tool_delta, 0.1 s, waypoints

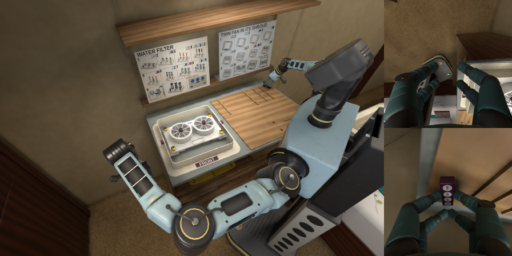R 528 794 1212, -34 88 32, -69 0 -73, 16, tips 18 -17 130, 19 16 131, -19 6 127, -19 -6 127. L -212 649 340, 16 99 6, -33 0 94, 32, tips 19 24 131, 19 -24 131, -19 -24 131, -19 24 131. Base. Camera 828, -4 72 70, 100 6 0

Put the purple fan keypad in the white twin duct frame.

R499505488499499499485t500512496i500482492m500493496r500507496 L499500500500500501501t500500500i500500500m500500499r500500500 B500499500
